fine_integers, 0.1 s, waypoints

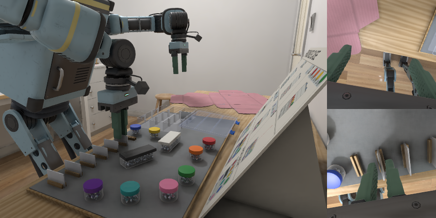R 419 -276 44, -1 0 -100, -14 -99 0, 14. L 472 205 170, 6 -1 -100, -15 -99 0, 90. Base. Camera 698 -790 265, -28 92 -26, 96 29 0
41868,-27605,4437,31316,-2150,-149,1425,47211,20531,16954,31292,-2427,918,9017,0,0,0

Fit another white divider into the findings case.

41930,-27566,4002,31323,-2157,-127,25,47205,20537,16866,31268,-2555,1014,9017,-15,22,1
